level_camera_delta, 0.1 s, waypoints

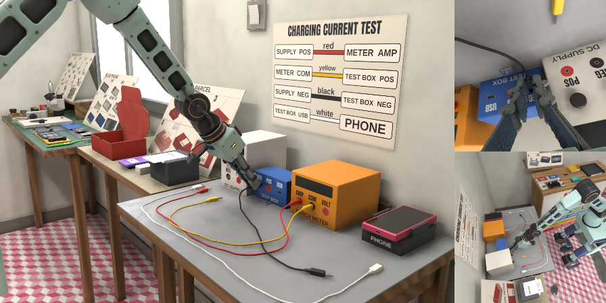R 61 345 1008, 50 78 37, -60 0 80, 10. Base. Camera 1152, 0 25 97, 100 1 0

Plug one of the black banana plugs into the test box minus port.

R508501506502500498496 B500500500
